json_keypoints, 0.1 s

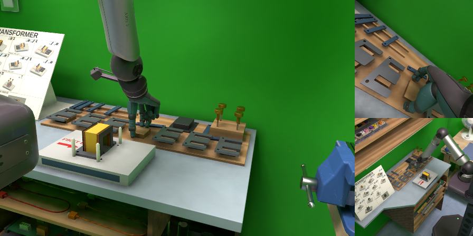R 622 8 28, 0 0 -100, 100 2 0, 66, tips 15 7 125, 23 88 126, 6 88 125, -10 40 66, -22 39 60. Base. Camera -103 -341 361, 89 29 -34, 33 -94 6
{"arm": {"points": [622.6, 8.0, 147.9, 579.2, 7.3, 28.0, 665.4, 9.4, 27.8], "thumb": [15.1, 6.6, 124.8], "index": [23.5, 87.6, 125.7], "middle": [6.4, 87.9, 125.3], "ring": [-10.1, 40.3, 66.1], "little": [-21.6, 39.0, 59.8]}, "base": [0.0, 0.0, 0.000]}

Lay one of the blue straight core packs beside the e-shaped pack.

{"arm": {"points": [622.7, 7.8, 145.7, 579.4, 7.1, 25.7, 665.9, 9.2, 25.7], "thumb": [15.3, 6.2, 124.8], "index": [23.4, 87.8, 125.7], "middle": [6.3, 87.6, 125.6], "little": [-21.3, 39.0, 59.9]}, "base": [-0.2, -0.2, 0.000]}
